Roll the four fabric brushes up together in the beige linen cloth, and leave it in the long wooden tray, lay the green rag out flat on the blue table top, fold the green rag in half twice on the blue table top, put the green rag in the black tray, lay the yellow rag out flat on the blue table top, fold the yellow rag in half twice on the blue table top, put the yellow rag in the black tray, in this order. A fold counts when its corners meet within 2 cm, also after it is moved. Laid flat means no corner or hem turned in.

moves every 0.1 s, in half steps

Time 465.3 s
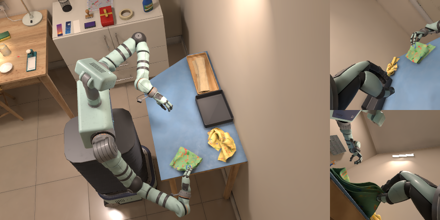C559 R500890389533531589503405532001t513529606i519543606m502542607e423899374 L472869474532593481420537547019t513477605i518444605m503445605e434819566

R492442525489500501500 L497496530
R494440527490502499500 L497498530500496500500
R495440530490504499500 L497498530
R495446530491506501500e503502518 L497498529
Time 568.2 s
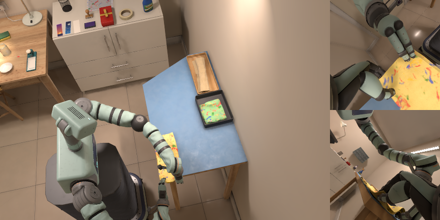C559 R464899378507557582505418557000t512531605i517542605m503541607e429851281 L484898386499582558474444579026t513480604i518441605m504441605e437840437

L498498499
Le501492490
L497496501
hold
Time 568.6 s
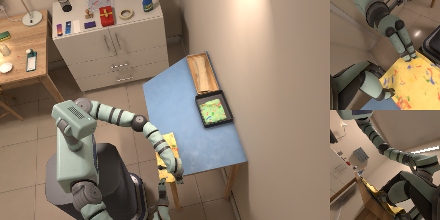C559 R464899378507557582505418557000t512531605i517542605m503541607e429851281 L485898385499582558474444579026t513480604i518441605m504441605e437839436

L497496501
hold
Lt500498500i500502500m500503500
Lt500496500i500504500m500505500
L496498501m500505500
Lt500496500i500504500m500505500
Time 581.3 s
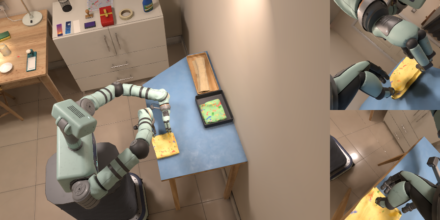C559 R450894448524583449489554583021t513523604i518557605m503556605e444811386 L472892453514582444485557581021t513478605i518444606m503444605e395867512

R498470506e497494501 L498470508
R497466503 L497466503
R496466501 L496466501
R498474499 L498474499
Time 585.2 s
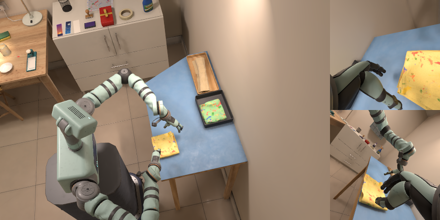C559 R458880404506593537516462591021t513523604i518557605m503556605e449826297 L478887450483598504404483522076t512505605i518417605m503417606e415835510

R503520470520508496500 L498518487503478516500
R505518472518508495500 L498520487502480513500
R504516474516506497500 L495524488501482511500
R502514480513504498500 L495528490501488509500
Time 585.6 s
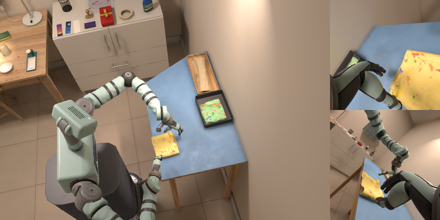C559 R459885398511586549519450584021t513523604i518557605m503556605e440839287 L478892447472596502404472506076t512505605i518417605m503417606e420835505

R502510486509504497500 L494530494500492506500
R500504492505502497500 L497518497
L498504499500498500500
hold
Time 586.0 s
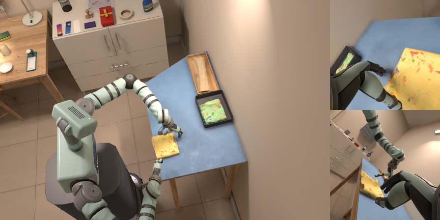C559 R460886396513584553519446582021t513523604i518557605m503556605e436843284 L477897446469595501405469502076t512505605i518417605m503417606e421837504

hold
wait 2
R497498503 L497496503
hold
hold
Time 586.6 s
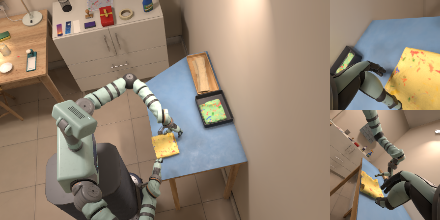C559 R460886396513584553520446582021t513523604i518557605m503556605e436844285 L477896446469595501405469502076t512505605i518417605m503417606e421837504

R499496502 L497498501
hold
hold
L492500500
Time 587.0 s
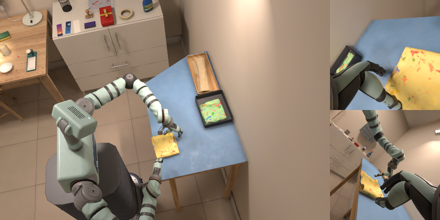C559 R460886396513584553520446582021t513523604i518557605m503556605e437843285 L477897446469595501405469502076t512505605i518417605m503417606e421837504

L484504497
L480504496
L480500496
L484496497
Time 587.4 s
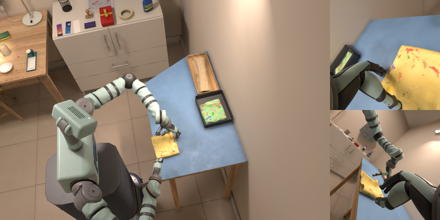C559 R460886396513584553520446582021t513523604i518557605m503556605e437843285 L474898445469595501405469502076t512505605i518417605m503417606e420838505

L484496497
L484496499
L485496500
L486498498
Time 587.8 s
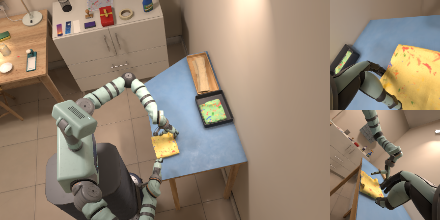C559 R460886396513584553520446582021t513523604i518557605m503556605e437843285 L471898445469595501405469502076t512505605i518416605m503417606e419837506

L486498498
L490496499
hold
hold
hold
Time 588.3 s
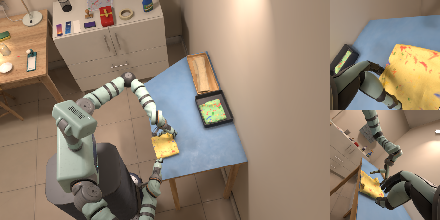C559 R460886396513584553520446582021t513523604i518557605m503556605e437843285 L469898445469595501405469502076t512505605i518416605m503417606e418837507

L512496502
L524490505
L522480505501502498500
L511468504500504494500
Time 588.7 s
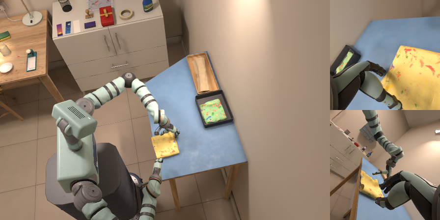C559 R460886396513584553520446582021t513523604i518557605m503556605e437843285 L472896445469595501405469503076t512505605i518416605m503417606e420837506

L501460504498506485500
L494458505498510479500
R496498501 L486470504498514479500
L478484504498516480500
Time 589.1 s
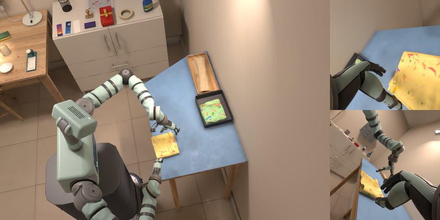C559 R460886396513584553520446582021t513523604i518557605m503556605e437844285 L473889446481598502402481509076t512505605i518416605m503417606e416834510

L468492503496516480500
L461494503496518480500
L458496501496520480500
L454496500494520479500
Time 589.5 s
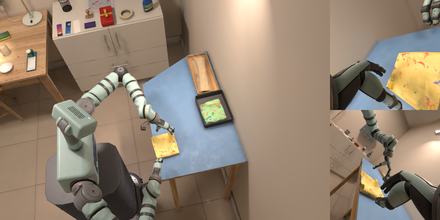C559 R460886396513584553520446582021t513523604i518557605m503556605e437844285 L466887447499600500403499525076t512505605i518416605m503417606e406836517

L456498499493520481500
L461500496493518481500
L465506497492518479500
L465512497490520478500
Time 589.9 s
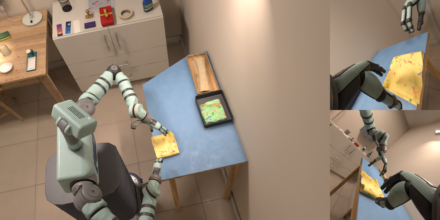C559 R460886396513584553520446582021t513523604i518557605m503556605e437844285 L458888446515599494409516538076t512505605i518416605m503417606e395839523

L465518497490518480500
L467522498490518480500
L470526497489516482500
L471528497490514484500
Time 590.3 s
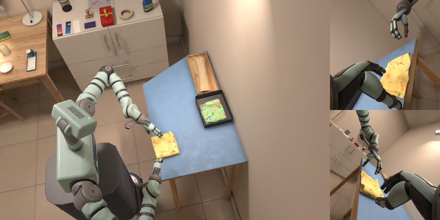C559 R460886396513584553520446582021t513523604i518557605m503556605e437844285 L451893445528595483418533548076t512505605i518416605m503417606e383845526

L475530499492510487500
L482530498495508490500
L487526500496506492500
L490522499
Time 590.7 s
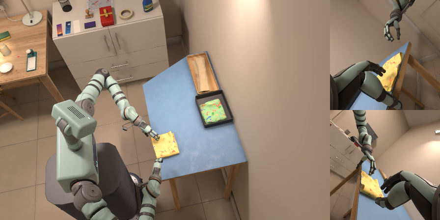C559 R460886396513584553520446582021t513523604i518557605m503556605e437844285 L447899445534591477424541551076t512505605i518416605m503417606e375851527

L494512498
hold
hold
L498496499
L498498499501500498500
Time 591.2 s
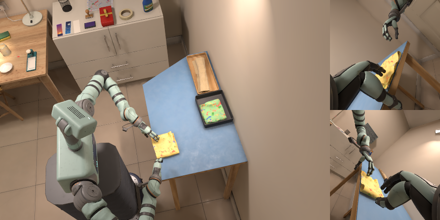C559 R460886396513584553520446582021t513523604i518557605m503556605e437844285 L447902445534591477425542551076t512505605i518416605m503417606e374853526

L498502499503498497500
L496508499508496494500
L497510497508496494500
L499506497506496495500
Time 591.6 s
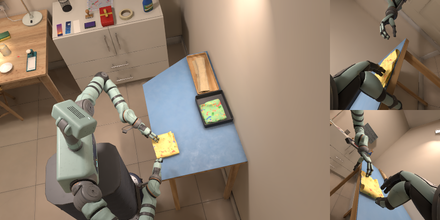C559 R460886396513584553520446582021t513523604i518557605m503556605e437844285 L447904444539590482425542551076t512505605i518416605m503417606e373856525

L498502499505496497500
hold
hold
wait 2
L498500499
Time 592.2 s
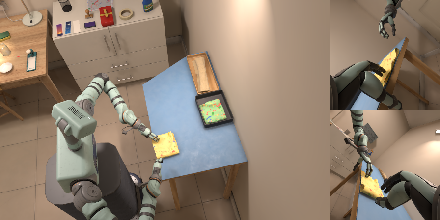C559 R460886396513584553520446582021t513523604i518557605m503556605e437844285 L447904445539590484425542551076t512505605i518416605m503417606e373858525

L498504499
hold
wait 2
L500498500
L502498501
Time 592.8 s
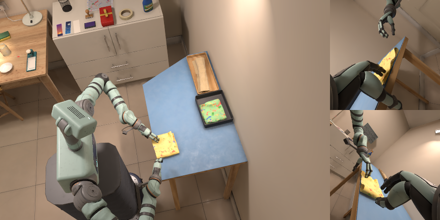C559 R460886396513584553520446582021t513523604i518557605m503556605e437844285 L447905445539590484425542551076t512505605i518416605m503417606e373858524

L502496501
L502496501
L504498501
L504498499
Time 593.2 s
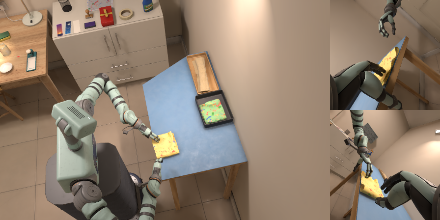C559 R460886396513584553520446582021t513523604i518557605m503556605e437844285 L448905445539590484425542551076t512505605i518416605m503417606e373858524

hold
L502496501
L504496501
L504498501
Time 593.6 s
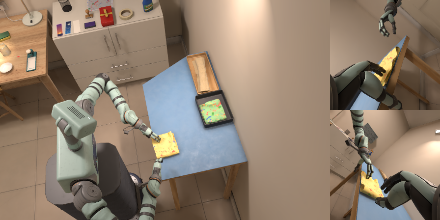C559 R460886396513584553520446582021t513523604i518557605m503556605e437844285 L449905445539590484425542551076t512505605i518416605m503417606e374858524

L502498501
L502496501
hold
hold
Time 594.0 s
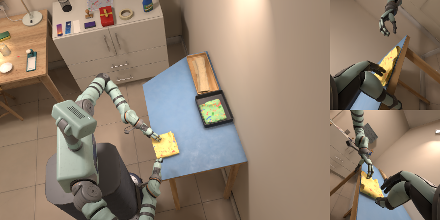C559 R460886396513584553520446582021t513523604i518557605m503556605e437844285 L450905445539590484425542551076t512505605i518416605m503417606e375858524

L498498499
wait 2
L498500499
L498502499
hold
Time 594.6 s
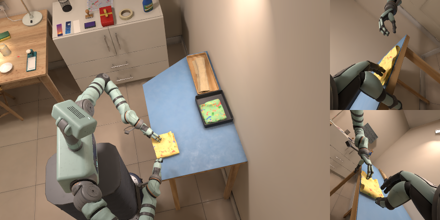C559 R460886396513584553520446582021t513523604i518557605m503556605e437844285 L449906445540590484425542551076t512505605i518416605m503416606e375858524

hold
L500498500
L502498501
L504498499
hold
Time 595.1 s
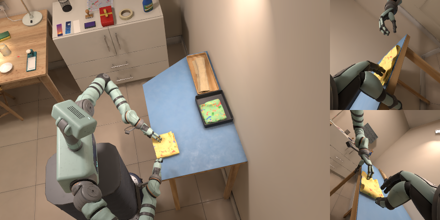C559 R460886396513584553520446582021t513523604i518557605m503556605e437844285 L450906445540590484425542551076t512505605i518416605m503416606e375858524

L502498501i500501501
L504498501
L504498501
L502498501
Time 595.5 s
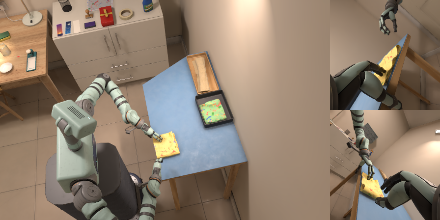C559 R460886396513584553520446582021t513523604i518557605m503556605e437844285 L451906445540590484425542551076t512505605i518416606m503416606e376858524

hold
L500498500
hold
Li500501500
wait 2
L482498505
L466498508i499502500e476486509
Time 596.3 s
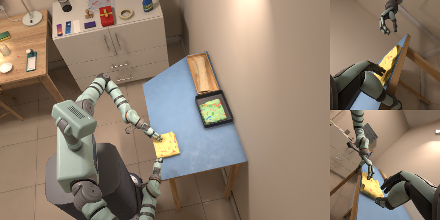C559 R460886396513584553520446582021t513523604i518557605m503556605e437844285 L450906446539590484425542551076t512505605i518416605m503416606e374858524

L461498511
L463498511
L477498507i500501500
L491498501
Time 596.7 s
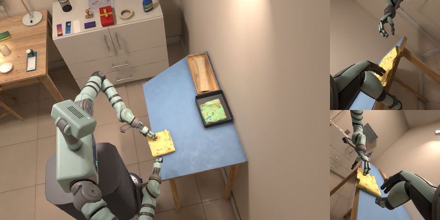C559 R460886396513584553520446582021t513523604i518557605m503556605e437844285 L443905448540590484425542551075t512505605i517417605m503416606e368855526

hold
hold
Li501501500
hold
hold
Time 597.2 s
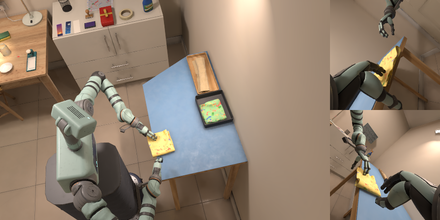C559 R460886396513584553520446582021t513523604i518557605m503556605e437844285 L443906448540590484425542551075t512505605i518417605m503416606e368855526

L498498499497502497500
L498496499494502494500
L498494499490500491500
L500494500489502488500i500499501
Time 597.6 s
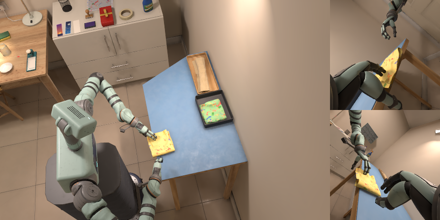C559 R460886396513584553520446582021t513523604i518557605m503556605e437843285 L443905448544587478428549549075t512505605i518417605m503416606e365857525

L501494498489502488500
L503496497487502490500
L511498491486504491500i500501500
L520498483486506491500
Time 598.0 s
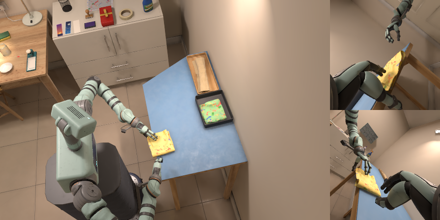C559 R460886396513584553520446582021t513523604i518557605m503556605e437843285 L446905446549581468433559546075t512505605i518417606m503416606e359863523

L526496479488504490500
L524494476491502489500
L519490481492500491500
L512490487495500494500
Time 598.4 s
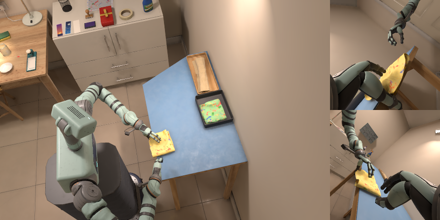C559 R460886396513584553520446582021t513523604i518557605m503556605e437843285 L451903442554575462438566542076t512505605i518417606m503416606e360872518

L506494494
L501496496
hold
hold
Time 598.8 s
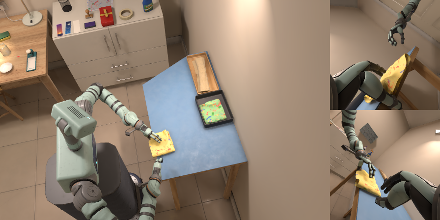C559 R460886396513584553520446582021t513523604i518557605m503556605e437843285 L452903441555575462439567542076t512505605i518417606m503416606e361873518

L492492504499500497500t500498500i500501500m500502500
L489488507497500495500t500493500i500507500m500508500
L490486505497500495500t500489500i500511500m500511500
L490486505t500490500m500511500
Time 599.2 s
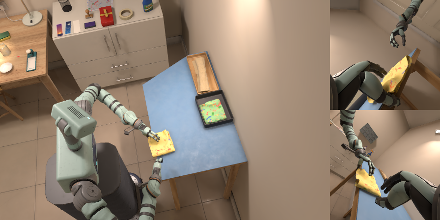C559 R460886396513584553520446582021t513523604i518557605m503556605e437844285 L450901442557573461440569541059t513497605i518425606m503425606e358873517

L492488504497498497500t500493500i500502500m500505500
L493488502497500495500t500498500i500503500m500504500
L496488501497500495500t500498500
L496488501
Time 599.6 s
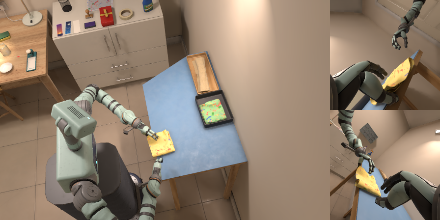C559 R460886396513584553520446582021t513523604i518557605m503556605e437843285 L449899443559570460442571540051t513493605i518428606m503429606e355874516

L497488501t500501500i500498500
L497490501499500497500t500496499i500502499m500503499
Lt500501500i500499500m500501500
L498496499t500496500i500503500m500502500
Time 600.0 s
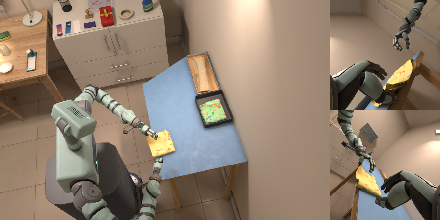C559 R460886396513584553520446582021t513523604i518557605m503556605e437843285 L449897443560569459443572539047t513491605i518430606m503432605e354874516

L498496499t500501500i500501500m500498500
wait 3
L496496499t500497500i500503500m500504500
L497494497t500491500i500509500m500509500
L497494497t500498500i500501500m500501500
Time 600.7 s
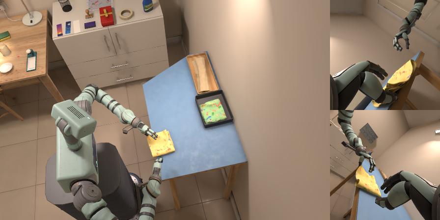C559 R460886396513584553520446582021t513523604i518557605m503556605e437843285 L449897443559569459443572539046t513490605i518432605m503432605e354874517

L494496498t500494500i500504500m500501500
L494496498t500497500i500504500m500504500
Lt500496500m500505500
L496498499t500496500i500505500m500505500
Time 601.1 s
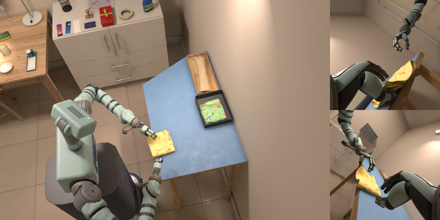C559 R460886396513584553520446582021t513523604i518557605m503556605e437843285 L448897443559569459443572539033t513484605i518439606m503438605e354874517

Li500502500m500501500
L496498499t500492499i500505499m500502500
Lt500499500i500502500m500501500
Lt500494498i500505499m500503499
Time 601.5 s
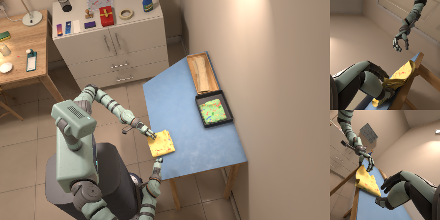C559 R460886396513584553520446582021t513523604i518557605m503556605e437843285 L448897442559569459443572539024t513479604i518443605m503440605e353874516

Lt500502500i500498500m500501500
hold
Lt500503501
hold
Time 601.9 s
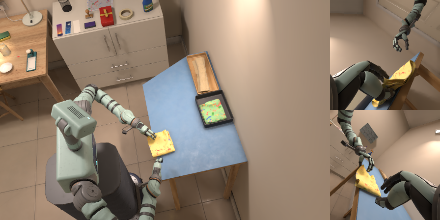C559 R460886396513584553520446582021t513523604i518557605m503556605e437843285 L448897442559569459443572539027t513480605i518441605m503441605e353874516

Lt500499500m500501500
L497498501t500494500i500504500m500505500
L496500501
L496502501t500495500i500504500m500505500
L496500501t500496500i500504500m500505500
